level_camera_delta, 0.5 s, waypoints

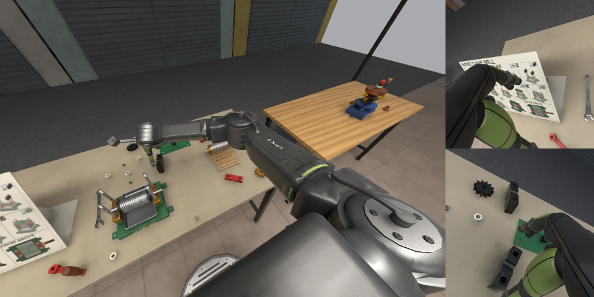R -312 503 433, -15 99 -4, -34 -1 94, 96, tips 15 -11 123, 24 105 125, 7 105 126, -10 40 66, -21 39 60. L -477 267 109, 0 100 0, 88 0 -47, 96, tips 15 10 123, 24 -103 125, 6 -104 125, -10 -40 66, -21 -40 59. Base. Head -28 47. Camera 1419, 0 73 68, 100 0 0

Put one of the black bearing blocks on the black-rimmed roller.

R530522510495509511500t500500500i500500500m500500499r500500500l500500500 L500500499500500500500i499500500m500500500r500500500l500500500 B499500500 E499500
